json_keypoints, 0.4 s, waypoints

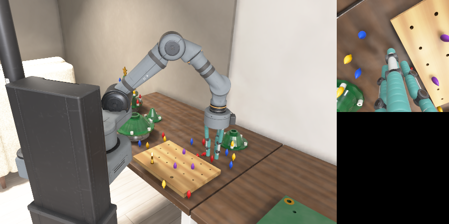R 361 -351 52, 0 0 -100, -97 23 0, 29. Base. Camera -592 -502 664, 85 32 -41, 36 -93 1
{"arm": {"points": [360.8, -351.2, 171.9, 384.8, -357.0, 51.9, 337.2, -345.7, 51.8]}, "base": [0.0, 0.0, 0.000]}

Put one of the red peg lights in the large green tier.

{"arm": {"points": [360.6, -351.3, 144.1, 384.6, -357.2, 24.2, 337.1, -345.9, 24.0]}}
